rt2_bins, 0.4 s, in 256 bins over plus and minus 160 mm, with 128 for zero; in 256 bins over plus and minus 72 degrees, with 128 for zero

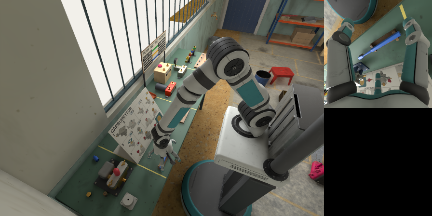R 415 199 75, -1 -16 -99, 100 -2 0, 158, tips 0 -89 147, 86 -28 146, 52 72 147, -52 72 147, -86 -28 146. Base. Camera 236 612 935, 28 -62 -73, -91 -40 -1

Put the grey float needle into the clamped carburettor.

0 129 122 131 128 128 128 8 128 136 128 123 129 128 125 124 128 131 124 128 132 130 128 128 128 128
